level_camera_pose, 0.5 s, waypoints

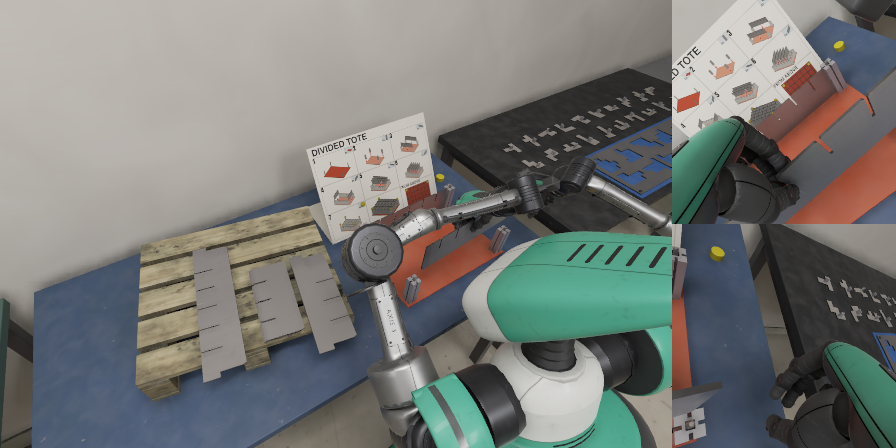R 545 716 737, -1 100 -7, 19 7 98, 13, tips 15 33 124, 23 61 126, 6 61 125, -10 40 66, -22 39 59. L 335 657 624, 2 100 1, 41 0 -91, 0, tips 15 -39 124, 21 -54 125, 4 -52 124, -13 -49 122, -27 -51 109. Base. Camera 858, 0 72 69, 100 1 0
R636679434499600493519507598013t500500500i500500500m500500500r500500500l500500500 L584664406502600501541500409000t500500500i500500500m500500500r500500500l500500500 B500500500

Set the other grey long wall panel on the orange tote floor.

R636679434500600493519507598014m500501500 L584672405502600499537499407000t500490497i500506498m500503499r500501499
